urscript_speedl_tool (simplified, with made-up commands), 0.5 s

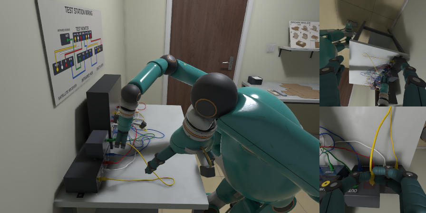R -144 474 714, -21 98 7, 1 8 -100, 4, tips 0 -12 130, 12 8 130, -12 9 132. L 61 315 394, -12 90 41, -97 -1 -26, 126, tips 0 75 145, 12 -74 147, -12 -74 147. Base. Camera 613, 1 38 92, 100 -4 0

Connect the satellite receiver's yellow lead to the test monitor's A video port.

right: speedl(in_tool([0.026, -0.258, 0.045, 0.30, 0.01, -0.16]), a=5)
right: rq_move(255)
right: set_thumb([0.000, 0.000, 0.000])
right: set_index([0.000, 0.000, 0.000])
right: set_middle([0.000, 0.000, 0.000])
left: speedl(in_tool([0.000, 0.000, 0.000, 0.00, 0.00, 0.00]), a=5)
left: rq_move(0)
left: set_thumb([0.000, 0.000, 0.000])
left: set_index([0.000, 0.000, 0.000])
left: set_middle([0.000, 0.000, 0.000])
set_base([0.000, 0.000, 0.000])
